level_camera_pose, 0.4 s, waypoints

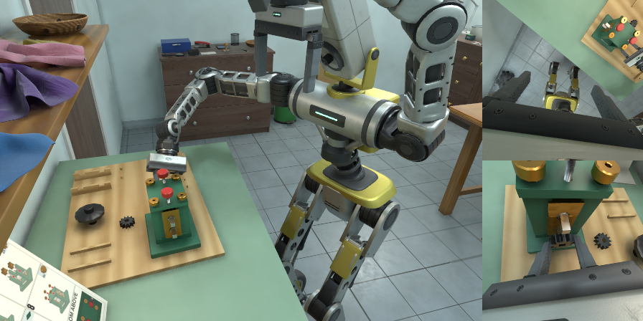R -224 593 790, 1 67 -74, -90 -32 -31, 41. L 76 181 598, 0 100 0, -64 0 77, 110. Base. Camera 1486, 0 51 86, 100 0 0
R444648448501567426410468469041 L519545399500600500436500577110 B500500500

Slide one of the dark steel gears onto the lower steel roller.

R445648445501567426410468469031
